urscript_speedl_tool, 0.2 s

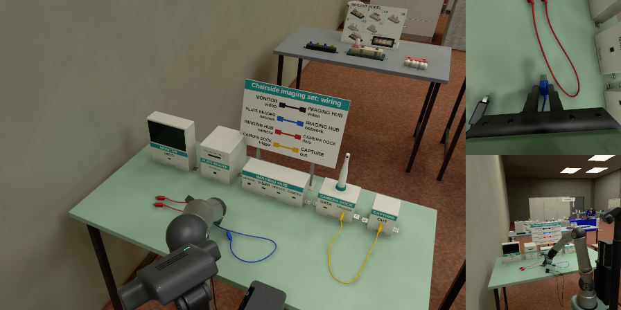R -98 1047 1018, -16 80 58, 42 -48 77, 18. Base. Camera 1071, 0 59 81, 100 0 0

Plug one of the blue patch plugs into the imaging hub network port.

speedl(in_tool([-0.002, 0.023, 0.010, 0.26, 0.02, 0.13]), a=5)
rq_move(214)
set_base([0.000, 0.000, 0.00])
